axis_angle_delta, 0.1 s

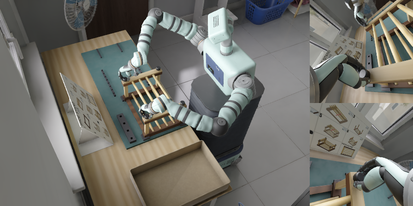R 600 -214 200, 0 1 -100, 74 -67 -1, 20, tips 11 23 104, 19 56 105, 3 56 104. L 599 97 202, 0 1 -100, -54 84 1, 21, tips 13 -23 104, 18 -57 105, 4 -56 105. Base. Camera 1005 1002 1489, -29 -58 -76, -90 43 1

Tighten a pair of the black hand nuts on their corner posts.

right position: 0.0 0.0 0.1; rotation: -0.02 0.01 -1.00 29.0; gripper: 0.5; thumb: 0.3 1.5 -0.5; index: -0.1 -1.2 -0.3; middle: 0.0 -0.5 -0.2
left position: 0.0 -0.1 0.0; rotation: -0.02 0.01 -1.00 28.5; gripper: 0.6; thumb: 0.1 -1.7 -0.5; index: -0.1 1.4 -0.4; middle: 0.0 0.4 -0.1
base: 0.0 0.0 0.0
